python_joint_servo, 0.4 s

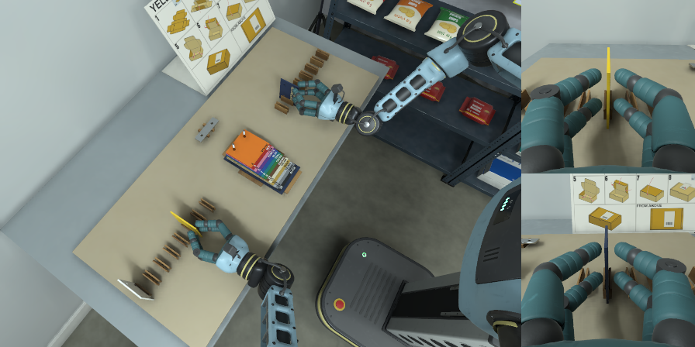R joints 74 45 -124 95 -36 -66 -135, 619 -238 921, 100 -1 -9, -2 -100 0, 12, tips 19 -14 131, 19 14 131, -19 14 131, -19 -14 131. L joints 72 49 -121 95 -40 -62 -135, 616 255 920, 100 -1 -9, -1 -100 0, 12, tips 19 14 131, 19 -14 131, -19 -15 131, -19 14 131. Torso joints 737. Base. Camera 386 323 1674, 23 -34 -91, -84 -54 -1
right.servo_j([1.295, 0.787, -2.156, 1.659, -0.625, -1.155, -2.362])
right.gripper.move(0.012)
right.move_thumb(0.019, -0.014, 0.131)
right.move_index(0.019, 0.014, 0.131)
right.move_middle(-0.019, 0.014, 0.131)
right.move_ring(-0.019, -0.014, 0.131)
left.servo_j([1.263, 0.860, -2.116, 1.666, -0.704, -1.089, -2.348])
left.gripper.move(0.012)
left.move_thumb(0.019, 0.014, 0.131)
left.move_index(0.019, -0.014, 0.131)
left.move_middle(-0.019, -0.015, 0.131)
left.move_ring(-0.019, 0.014, 0.131)
torso.move(0.737)
base.move(0.000, 0.000, 0.000)

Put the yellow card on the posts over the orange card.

right.servo_j([1.296, 0.788, -2.156, 1.659, -0.624, -1.154, -2.363])
left.gripper.move(0.001)
left.move_thumb(0.019, 0.007, 0.131)
left.move_index(0.019, -0.009, 0.131)
left.move_middle(-0.019, -0.010, 0.131)
left.move_ring(-0.019, 0.009, 0.131)
